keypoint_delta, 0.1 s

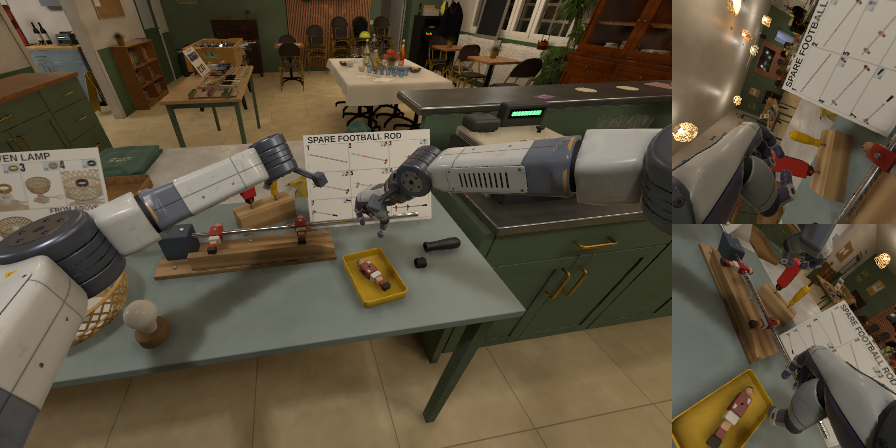R 86 430 540, 7 99 8, -66 -2 75, 28, tips 15 17 124, 15 77 126, 6 43 74, -10 40 66, -21 39 60. L -171 357 645, -43 83 35, -13 33 -94, 7, tips 17 -31 107, 18 -63 107, 6 -43 74, -10 -40 66, -21 -39 60. Base. Head 2 38. Camera 596, 0 62 79, 100 0 0

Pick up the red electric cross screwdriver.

R502498501494499496502501490t500500500m500500499r500500499l500500500 L496495503504506489503504498t500500500i500500500m500500500r500499500l501500500 B500500500 E500500
